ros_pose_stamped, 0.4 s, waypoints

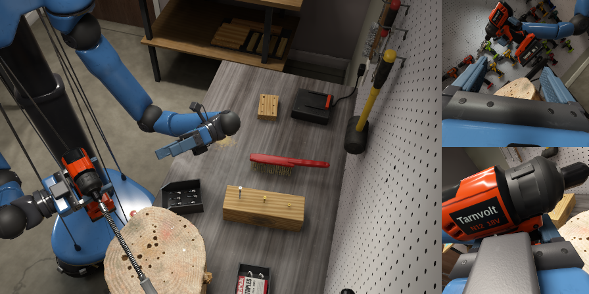R 539 135 412, -18 98 -3, 93 16 -34, 65. L 491 317 338, 23 -96 17, -61 -28 -74, 94. Base. Camera 1134 203 1214, -55 24 -80, 42 91 -2
right_pose: {position: {x: 0.5388, y: 0.1349, z: 0.4117}, orientation: {x: -0.547, y: -0.464, z: -0.348, w: 0.604}}
right_gripper: {position: 0.0655}
left_pose: {position: {x: 0.4912, y: 0.3167, z: 0.3383}, orientation: {x: 0.296, y: -0.571, z: 0.744, w: 0.180}}
left_gripper: {position: 0.0940}
base: {forward: 0.0000, left: 0.0000, turn_left: 0.000}

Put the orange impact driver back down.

right_pose: {position: {x: 0.6220, y: 0.1334, z: 0.4015}, orientation: {x: -0.552, y: -0.459, z: -0.402, w: 0.568}}
right_gripper: {position: 0.0640}
left_pose: {position: {x: 0.4900, y: 0.3163, z: 0.3387}, orientation: {x: 0.295, y: -0.572, z: 0.744, w: 0.180}}
base: {forward: -0.0002, left: 0.0000, turn_left: 0.000}
